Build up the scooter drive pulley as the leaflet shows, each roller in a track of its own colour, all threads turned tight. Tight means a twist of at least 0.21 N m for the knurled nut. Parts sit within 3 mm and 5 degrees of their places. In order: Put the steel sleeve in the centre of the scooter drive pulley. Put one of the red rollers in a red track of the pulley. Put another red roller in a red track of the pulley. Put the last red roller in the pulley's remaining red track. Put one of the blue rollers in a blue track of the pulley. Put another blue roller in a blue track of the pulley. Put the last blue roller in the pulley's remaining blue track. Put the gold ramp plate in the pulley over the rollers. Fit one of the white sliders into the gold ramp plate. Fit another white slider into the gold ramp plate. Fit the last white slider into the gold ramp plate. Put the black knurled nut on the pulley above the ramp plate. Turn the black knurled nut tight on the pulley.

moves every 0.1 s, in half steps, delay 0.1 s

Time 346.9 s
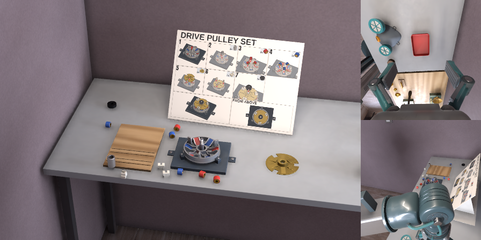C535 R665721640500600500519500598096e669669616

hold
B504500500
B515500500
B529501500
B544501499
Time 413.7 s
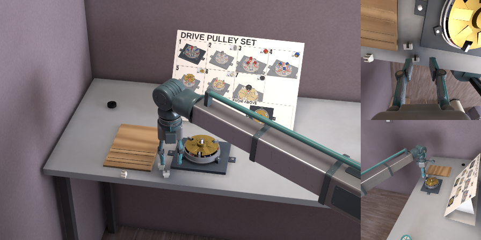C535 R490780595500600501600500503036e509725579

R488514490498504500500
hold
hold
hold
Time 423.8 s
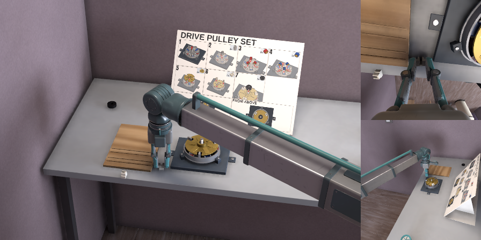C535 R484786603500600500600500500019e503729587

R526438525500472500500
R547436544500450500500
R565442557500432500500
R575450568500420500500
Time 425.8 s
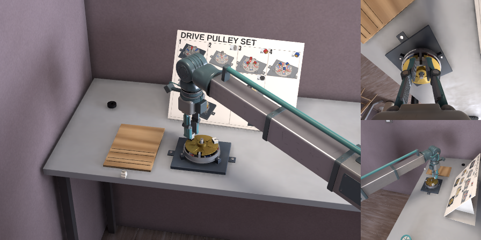C535 R506774624500600500564500576019e524719605

R498508502
R498510500
R500514500
R500514500
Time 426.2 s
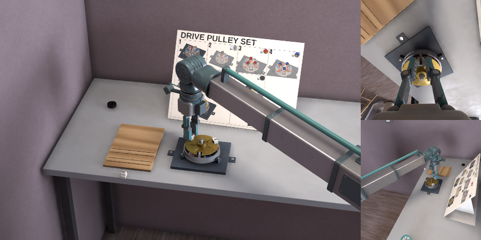C535 R506776624500600500564500576019e523721606

R502510500
hold
hold
hold
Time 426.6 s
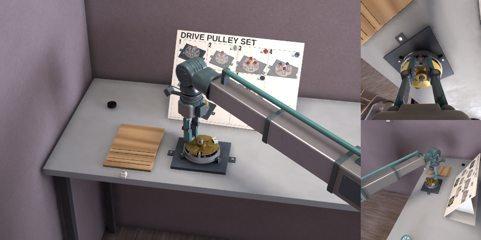C535 R506777624500600500564500576019e524722605

R500500500500498500510
R500500500500498500509
hold
hold
hold
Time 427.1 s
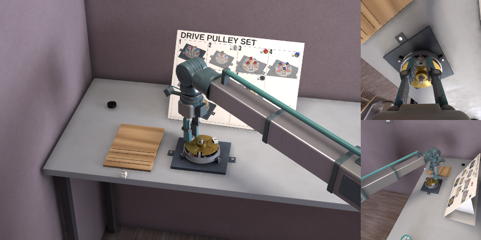C535 R506777624500600500564500577029e524722605

hold
hold
hold
hold
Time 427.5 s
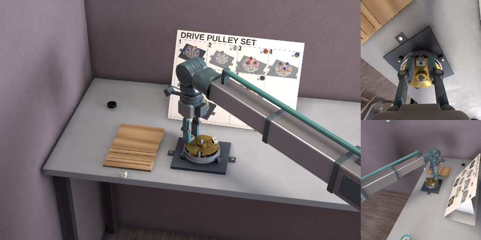C535 R506777624500600500564500577028e524722605

hold
R498488498
R495476497502496500500
R484470490508482497500
R471476480515464494500
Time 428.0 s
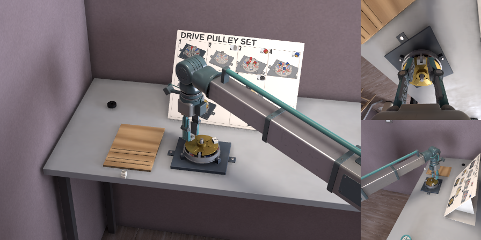C535 R506774624500600502562499579028e523719604

R453486470523446491500
R440496462528432486500
R433504457532424481500
R431510455533420477500
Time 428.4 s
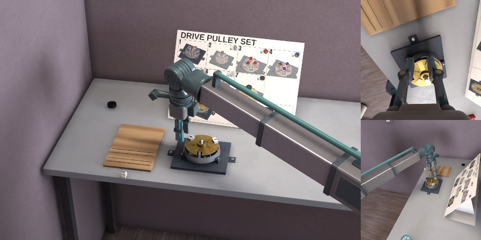C535 R497772618504599517530483594028e513719592

R431512455532422473500
R431510455532422469500
R431510455531424465500
R431510455531426461500
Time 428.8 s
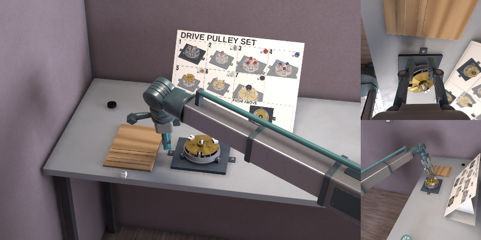C535 R485774611508592537483464592028e501723575

R431510455530428457500
R431510454528430454500
R431510454527432450500
R431510454527434448500
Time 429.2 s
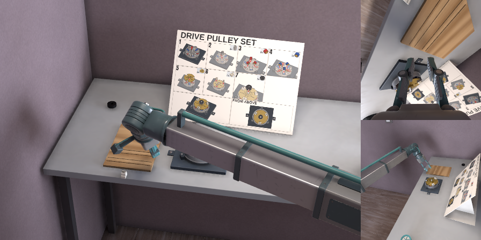C535 R474776603511582556439461569028e490730559

R431510455526436444500
R431510455526440440500
R433514457526446440500
R437518459522452442500
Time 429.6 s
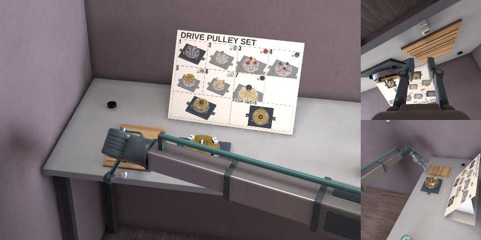C535 R463778595514568572409479537028e478739544

R451518467517464453500
R466516477513474466500
R480512489507486481500
R491506495
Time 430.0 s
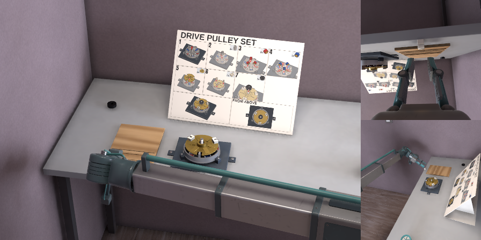C535 R456781591515558580402499519028e471746536

hold
hold
R500500500500500500500
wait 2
R502512500
R502524502
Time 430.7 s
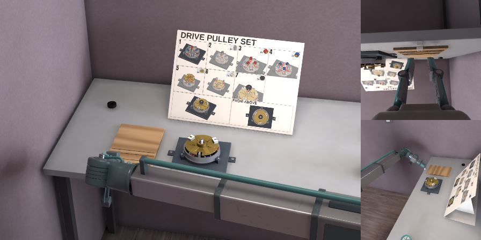C535 R455781591515558580402500518028e470747536

R502534502500498500500
R500534502
R500532500
R500526500
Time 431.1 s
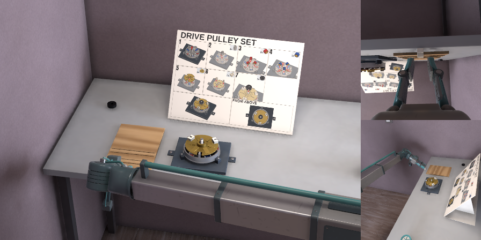C535 R456786591514557581401500517028e471752536

R500520500
hold
hold
R500500500500500500472
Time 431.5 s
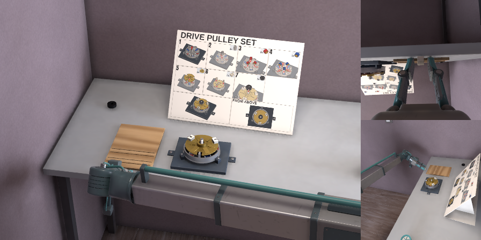C535 R456789591514557581401500517028e471754536

hold
hold
hold
hold
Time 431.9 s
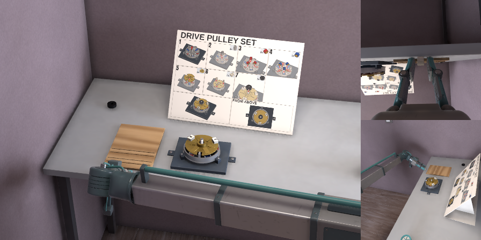C535 R456789591514557581402500517015e471754536

hold
hold
hold
R500482500
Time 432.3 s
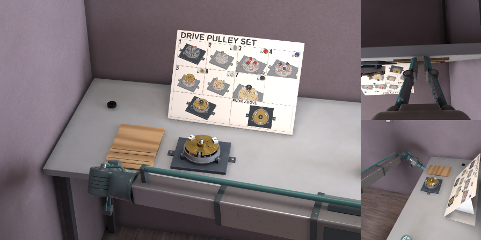C535 R456789591514557581402500517013e471754536

R502464502498500500500
R508448511487502508500
R514448524474504518500
R520460542460508528500
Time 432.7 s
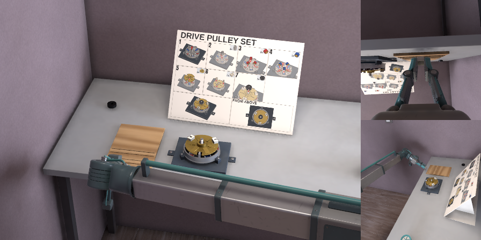C535 R456782592513562577402497518013e473745539

R526476551449510536500
R528488556441512539500
R529492558439512539500
R529494558437514537500
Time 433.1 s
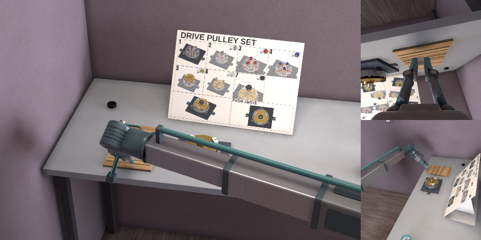C535 R461779601502585553405484527013e482732559

R528494556436514536500
R528498556436516534500
R528500556436516532500
R528500556434516530500
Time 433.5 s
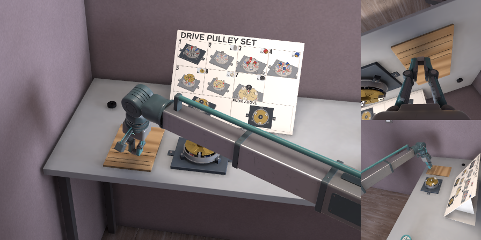C535 R466779611487597520412479542013e493725584

R528502556433516528500
R528504556431516524500
R528506556432516522500
R528508556432516520500
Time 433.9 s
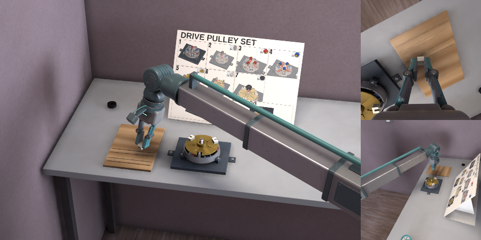C535 R470779620473595484419487558013e504726612

R528510553436514519500
R522524539449510513500
R514536524467506509500
R506536511
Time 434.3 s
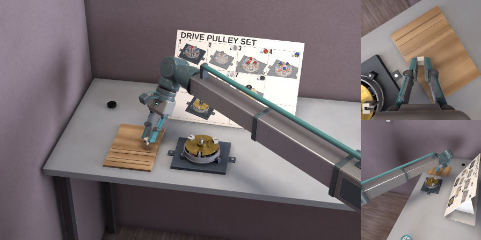C535 R474782628463583458424499565013e511735632

R503530504494502501510
R500518502
hold
hold
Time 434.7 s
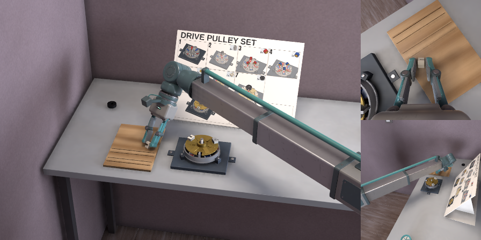C535 R474786628462582456425500566023e512739634

hold
hold
hold
R500496498514500488500
R497492496530500473500
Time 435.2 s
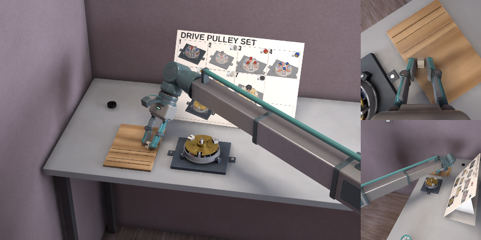C535 R475787628463583458425500566023e512739633

R493488493552500454500
R491488491568500440500
R491492491579500430500
R492492489582500427500
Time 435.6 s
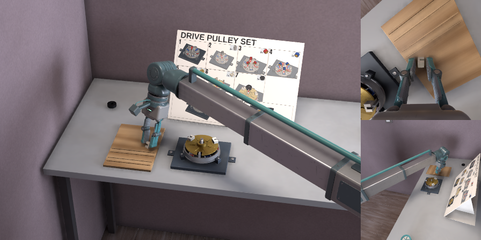C535 R473785627491599489425501566023e497729616

R492498489582500427500
R491504491579500432500
R491506493565500444500
R493506495549500459500
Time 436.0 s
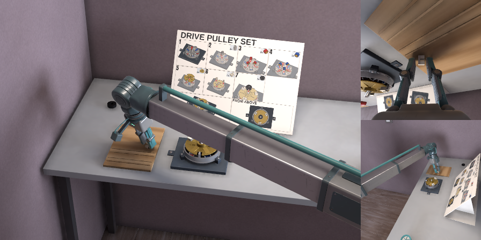C535 R472785625528590532425500566023e476734593

R497502496529500476500
hold
R500500500505500495500
R500500500
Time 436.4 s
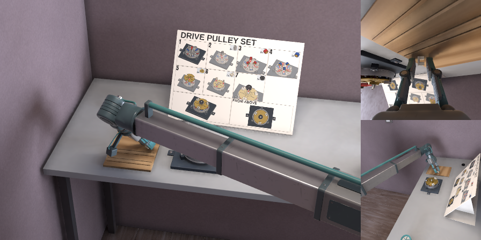C535 R472785625538582543425500566023e471738587

hold
hold
R500504502
R502508502500502500477
hold
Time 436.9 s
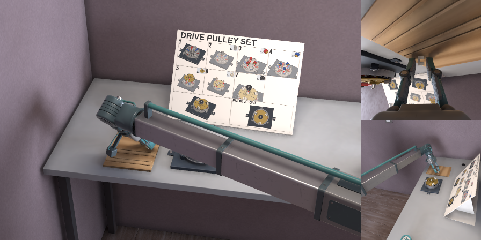C535 R472786625538582543425500566023e471739587

hold
hold
hold
hold
